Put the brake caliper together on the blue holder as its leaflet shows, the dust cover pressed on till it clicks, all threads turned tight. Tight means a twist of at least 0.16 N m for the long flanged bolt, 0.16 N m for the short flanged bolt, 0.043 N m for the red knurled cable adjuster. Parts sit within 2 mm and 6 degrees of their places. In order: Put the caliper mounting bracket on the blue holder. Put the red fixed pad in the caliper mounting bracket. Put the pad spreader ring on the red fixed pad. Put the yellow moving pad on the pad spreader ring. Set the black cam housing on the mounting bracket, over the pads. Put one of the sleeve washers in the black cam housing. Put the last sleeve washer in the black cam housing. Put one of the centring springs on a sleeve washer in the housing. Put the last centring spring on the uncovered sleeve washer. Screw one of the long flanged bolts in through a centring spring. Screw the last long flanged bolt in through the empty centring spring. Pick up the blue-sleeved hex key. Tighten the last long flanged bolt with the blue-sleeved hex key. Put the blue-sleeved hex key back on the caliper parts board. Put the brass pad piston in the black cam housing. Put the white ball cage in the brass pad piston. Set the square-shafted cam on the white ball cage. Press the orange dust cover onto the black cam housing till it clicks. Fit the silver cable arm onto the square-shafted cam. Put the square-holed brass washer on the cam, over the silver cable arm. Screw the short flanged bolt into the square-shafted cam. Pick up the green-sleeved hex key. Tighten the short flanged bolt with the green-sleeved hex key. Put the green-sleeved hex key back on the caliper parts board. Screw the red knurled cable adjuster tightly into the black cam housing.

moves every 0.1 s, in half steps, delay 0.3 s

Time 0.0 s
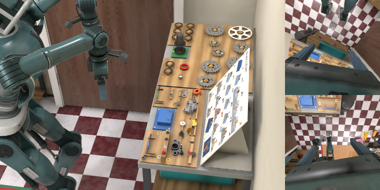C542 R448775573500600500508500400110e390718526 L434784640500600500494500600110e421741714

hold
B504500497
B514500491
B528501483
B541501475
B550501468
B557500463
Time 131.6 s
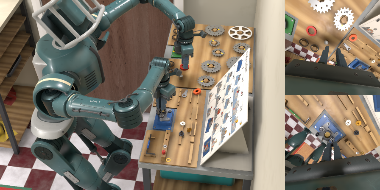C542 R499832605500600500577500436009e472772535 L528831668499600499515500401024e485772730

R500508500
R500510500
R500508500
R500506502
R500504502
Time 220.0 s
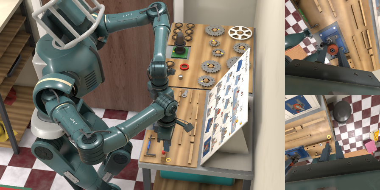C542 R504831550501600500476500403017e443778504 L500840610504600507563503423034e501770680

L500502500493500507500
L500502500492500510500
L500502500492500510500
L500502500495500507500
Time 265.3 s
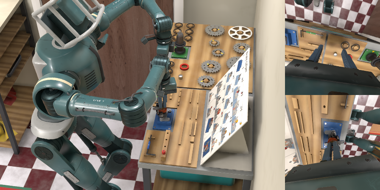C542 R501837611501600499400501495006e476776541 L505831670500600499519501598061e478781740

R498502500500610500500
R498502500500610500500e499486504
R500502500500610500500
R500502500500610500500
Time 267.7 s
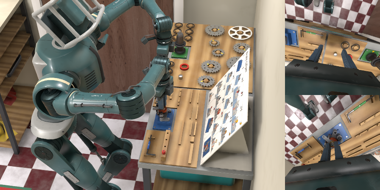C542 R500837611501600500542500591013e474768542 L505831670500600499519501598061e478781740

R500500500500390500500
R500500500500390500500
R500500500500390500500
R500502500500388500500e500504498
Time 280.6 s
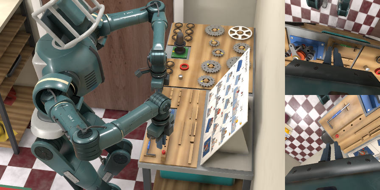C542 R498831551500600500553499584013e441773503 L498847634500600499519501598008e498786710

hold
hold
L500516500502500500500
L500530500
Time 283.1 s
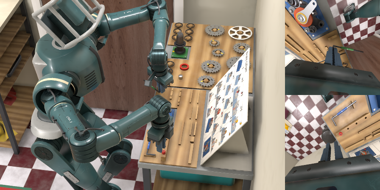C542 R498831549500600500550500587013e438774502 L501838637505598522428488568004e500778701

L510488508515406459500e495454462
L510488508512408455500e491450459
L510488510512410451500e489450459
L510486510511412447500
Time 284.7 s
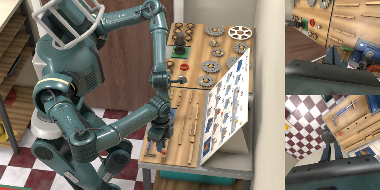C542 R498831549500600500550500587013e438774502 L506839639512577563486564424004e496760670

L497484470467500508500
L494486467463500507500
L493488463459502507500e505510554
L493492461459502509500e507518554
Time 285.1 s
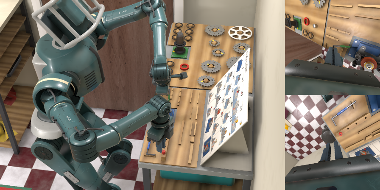C542 R498831549500600500550500587013e438774502 L505835635510586550483551415003e496758676

L493496461461500509500
L493500463465500506500
L496504468467500506500
L498506476475502507500
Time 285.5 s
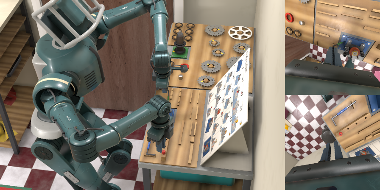C542 R498831549500600500550500587013e438774502 L504832628505597523481524405004e497759686

L497506482483502505500
L498506488490500502500
hold
hold
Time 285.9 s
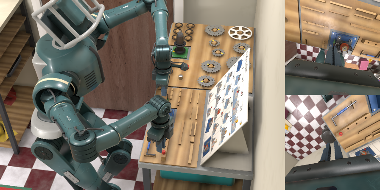C542 R498831549500600500550500587013e438774502 L503831621500600503481503402003e498762694

hold
L500502500500500500497
L500494500
L500472500
L502446500500500500505
L500422498500498500500
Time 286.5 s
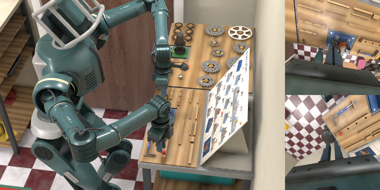C542 R498831549500600500550500587013e438774502 L502831620500600500481500402003e498763694

L496410491500490500500
L484426468500466500500
L474456448500446500500
L477488449500450500500
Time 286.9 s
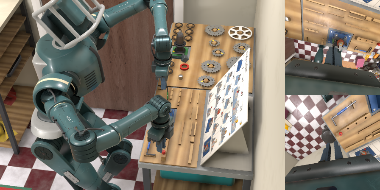C542 R498831549500600500550500587013e438774502 L502817620500600500483500401003e496758695

L484508466500464500500
L491510485498482500500
L499504494498494500500
hold
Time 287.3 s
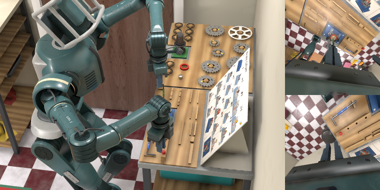C542 R498831548500600500550500587013e438774502 L498810610500600500517500401003e493751687

L500500500
hold
L498506500
L498512500498500500500
L498510500
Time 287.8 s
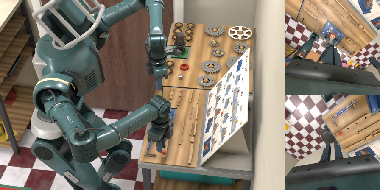C542 R498831549500600500550500587013e438774502 L497811609500600499522499402003e493751685

L500506502
L500504500
L500506500
hold
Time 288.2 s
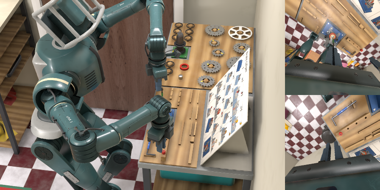C542 R498831549500600500550500587013e438774502 L497813609500600498522498402003e494751685

L500504500500504500500
L499502504500526500500
L499502506498552500500e504508509
L499502508498562500500
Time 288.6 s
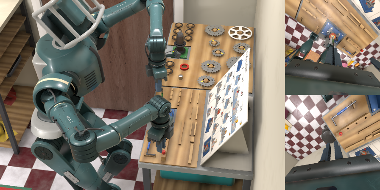C542 R498831549500600500550500587013e438774502 L497814609500600499522499402003e494752685

L499502508500564500500
L502502510500566500500
L504502509500562500500
L503502506500540500500
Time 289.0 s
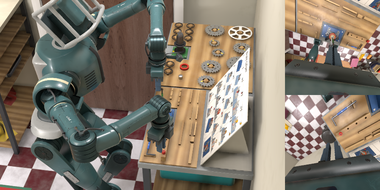C542 R498831549500600500550500587013e438774502 L497814611499600498485498401003e495753687

hold
hold
L499500496502472500500
L497500492502440500500
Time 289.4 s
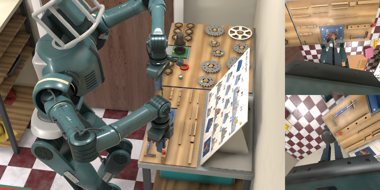C542 R498831549500600500550500587013e438774502 L497814612498600498452497412004e496757689

L496500491500426500500
L499500492500430500500
L501500494500456500500
hold
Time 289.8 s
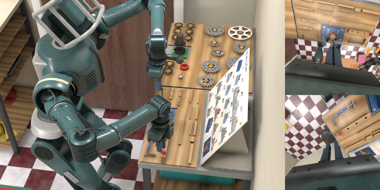C542 R498831549500600500550500587013e438774502 L497814611499600498480498402003e496755687

hold
hold
L500500500500494500500
L500500498500490500500
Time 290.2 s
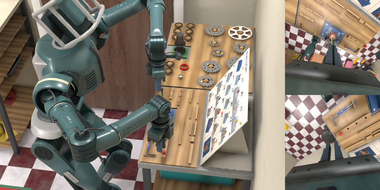C542 R498831549500600500550500587013e438774502 L497814610500600498506498400003e495753686

L500500500500506500500
L500500502500522500500
L500500502500518500500
hold
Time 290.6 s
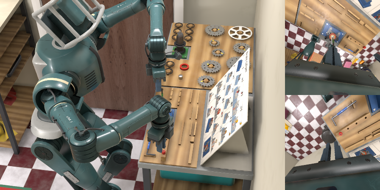C542 R498831549500600500550500587013e438774502 L497814610500600498510498400003e494753686

L500498500
L500496500
L500494500
L500494500
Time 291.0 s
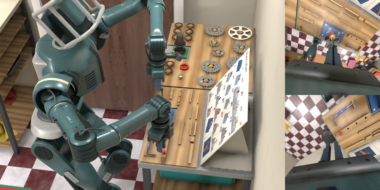C542 R498831549500600500550500587013e438774502 L497814610499600498499498400003e495754686

L500494500
L500492500
hold
hold
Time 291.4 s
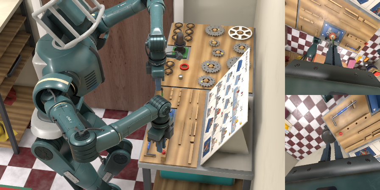C542 R498831549500600500550500587013e438774502 L497812610499600498499498400003e495753686

hold
L502494512500524500500
L503490526500548500500
L504492536500566500500
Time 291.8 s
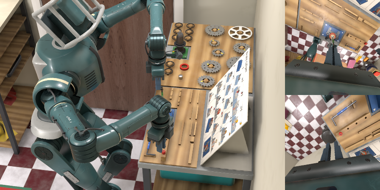C542 R498831549500600500550500587013e438774502 L497812610499600498499498400003e494753686

L505498540500580498500e503514540
L505500542500586498500
L504500544500586500500
L504500544502586500500
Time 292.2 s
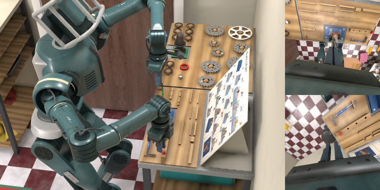C542 R498831549500600500550500587013e438774502 L498810616499600498461498408003e495755691

L506502544502586498500
L506500544500586498500
L506500544500586500500
L506500544500586500500
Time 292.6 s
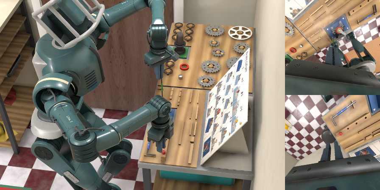C542 R498831549500600500550500587013e438774502 L499810626499600499412499452003e496759700

L506500544500588500500e491516538
L506500544500588500500
L505500542500586500500
L506500544502586500500
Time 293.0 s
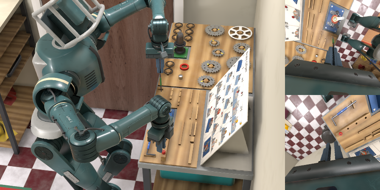C542 R498831549500600500550500587013e438774502 L500810635499600499401500515003e495765709

L506500544502586500500
L506500544500586500500
L506502544500588500500e484518535
L505510542500588500500e482516536
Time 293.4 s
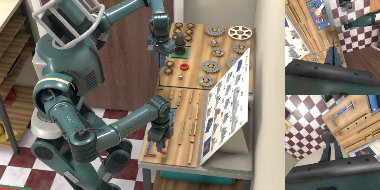C542 R498831549500600500550500587013e438774502 L501810645499600500432500573003e493769717

L505524540500582500500
L504558532500564500500
L502586522500544500500
L500582512500524500500
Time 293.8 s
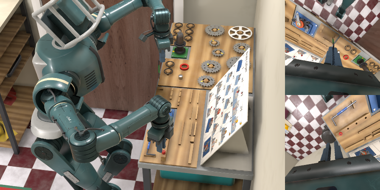C542 R498831549500600500550500587013e438774502 L503812654499600500491500600003e489774725

L499560504
L500532500
hold
hold
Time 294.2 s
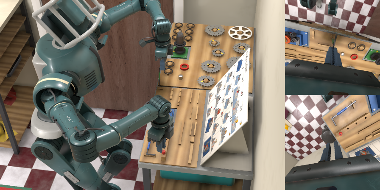C542 R498831549500600500550500587013e438774502 L503828659499600500519500598003e486783731

hold
L498500486500500500509
L495500472
L494502467
L494504465
